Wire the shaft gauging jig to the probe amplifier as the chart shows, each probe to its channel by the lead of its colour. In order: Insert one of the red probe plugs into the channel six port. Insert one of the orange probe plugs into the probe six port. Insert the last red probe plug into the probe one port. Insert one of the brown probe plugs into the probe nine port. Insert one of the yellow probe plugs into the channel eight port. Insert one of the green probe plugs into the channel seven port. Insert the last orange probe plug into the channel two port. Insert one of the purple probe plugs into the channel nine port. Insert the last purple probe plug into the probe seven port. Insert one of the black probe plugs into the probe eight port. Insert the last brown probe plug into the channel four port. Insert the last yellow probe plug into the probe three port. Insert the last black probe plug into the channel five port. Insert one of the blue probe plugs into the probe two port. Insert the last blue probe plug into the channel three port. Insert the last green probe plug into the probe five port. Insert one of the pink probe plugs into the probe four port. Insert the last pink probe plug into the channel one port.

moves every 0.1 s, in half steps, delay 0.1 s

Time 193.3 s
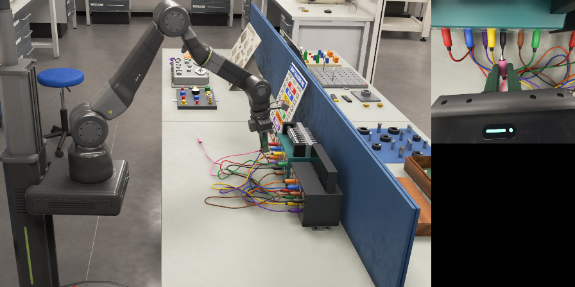C525 R558711688518598503515500401013e473596682

R531534490500508500500
R515520498
R504508502
hold
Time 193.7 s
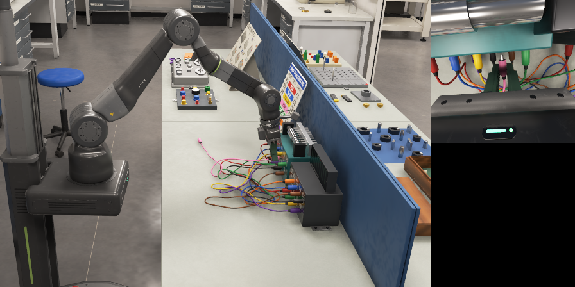C525 R564717686518598502509500400013e480602681

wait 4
R497498499
hold
hold
R497498499
hold
R500498500499500506500
R502498499499500510500
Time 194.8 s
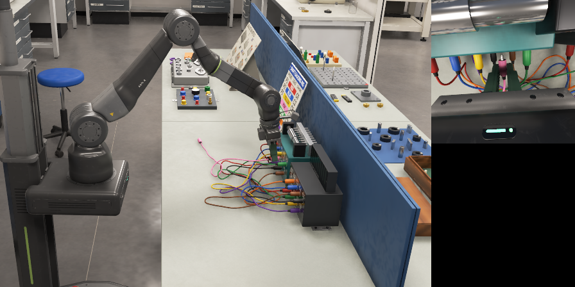C525 R564718686518598502509500400013e481603682

R504500500499500510500
R504498500500500507500
R507498500
R510498501
